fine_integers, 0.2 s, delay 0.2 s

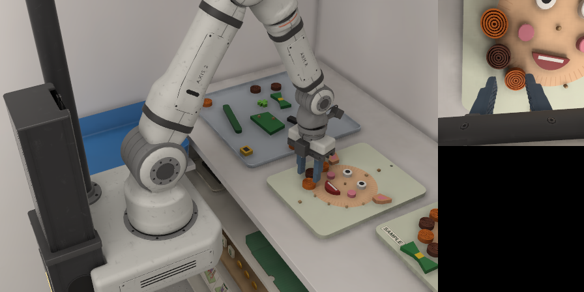R 461 6 889, 0 0 -100, 29 -96 0, 39. Base. Camera -240 -937 1808, 35 73 -58, 89 -45 -3
46110,631,88933,31057,4599,54,3859,0,0,0

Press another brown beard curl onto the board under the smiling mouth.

49704,9246,89993,30930,5553,40,4408,-5,-1,-4
